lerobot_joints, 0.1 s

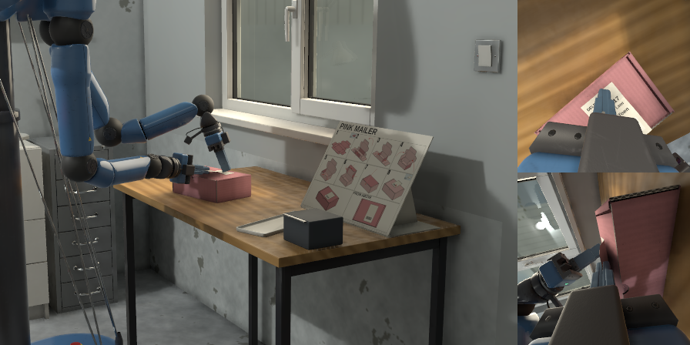R joints -42 -5 92 -67 -19 159, 520 88 854, 90 40 -17, -16 -7 -98, 0. L joints -8 19 93 6 -92 -16, 604 119 851, 31 -15 -94, -43 -90 0, 0. Torso joints 647. Base. Camera -134 -2336 1312, 32 93 -18, 94 -33 0
{"right_j1.pos": -41.6, "right_j2.pos": -4.8, "right_j3.pos": 91.8, "right_j4.pos": -66.9, "right_j5.pos": -18.5, "right_j6.pos": 159.2, "right_grip.pos": 0, "left_j1.pos": -7.9, "left_j2.pos": 18.7, "left_j3.pos": 92.7, "left_j4.pos": 6.0, "left_j5.pos": -92.2, "left_j6.pos": -16.3, "left_grip.pos": 0, "t1.pos": 647.3, "forward.pos": 0.0, "left.pos": 0.0, "turn_left.pos": 0.0}

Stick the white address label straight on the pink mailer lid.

{"right_j1.pos": -41.6, "right_j2.pos": -5.0, "right_j3.pos": 92.3, "right_j4.pos": -66.4, "right_j5.pos": -18.7, "right_j6.pos": 158.6, "right_grip.pos": 14, "left_j1.pos": -7.9, "left_j2.pos": 18.6, "left_j3.pos": 91.7, "left_j4.pos": 6.0, "left_j5.pos": -91.4, "left_j6.pos": -16.4, "left_grip.pos": 0, "t1.pos": 646.8, "forward.pos": 0.0, "left.pos": -0.1, "turn_left.pos": 0.0}
